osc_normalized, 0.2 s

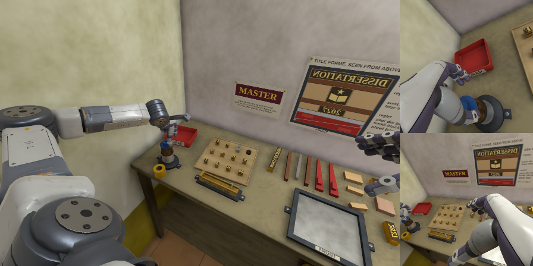R 460 -3 414, -13 73 -67, 97 23 6, 96, tips 15 -12 123, 21 106 124, 4 106 125, -13 107 122, -28 104 102. L 489 584 134, 0 0 -100, -77 -64 0, 59, tips 15 -11 124, 24 -85 126, 6 -85 126, -10 -40 66, -21 -39 59. Camera 114 59 626, 59 55 -59, 68 -73 0

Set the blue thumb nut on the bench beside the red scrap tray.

[0.000, 0.000, 0.000, 0.000, 0.000, 0.000, -1.00, 0.000, 0.000, 0.000, 0.000, 0.000, 0.000, 0.000, 0.000, 0.000, 0.000, 0.000, 0.000, 0.000, 0.000, 0.000, -0.124, 0.048, 0.010, 0.003, -0.002, 0.001, -0.25, 0.000, 0.000, 0.000, 0.000, 0.000, 0.000, 0.000, 0.000, 0.000, 0.000, 0.000, 0.000, 0.000, 0.000, 0.000]
